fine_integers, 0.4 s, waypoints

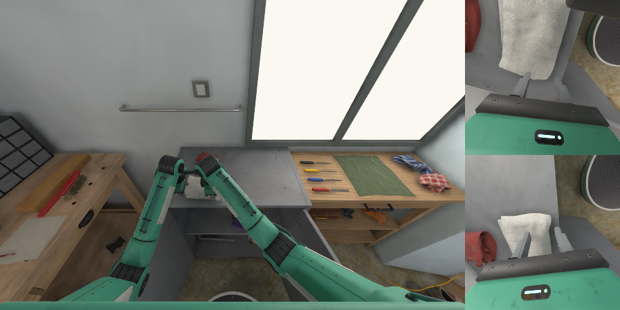R 565 90 963, 16 -1 -99, -99 0 -16, 51. L 578 229 963, 18 -1 -98, -98 1 -18, 51. Base. Head 0 42. Camera 139 2 1587, 74 0 -67, 0 -100 0
56550,8959,96314,-21482,21400,-1792,5116,57782,22858,96344,-21227,21346,-2004,5053,0,0,0,8,7344

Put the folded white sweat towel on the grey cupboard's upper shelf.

56999,8872,93344,-21760,21673,-1314,5115,57652,22600,93332,-21499,21599,-1529,5053,5,-4,0,8,7359
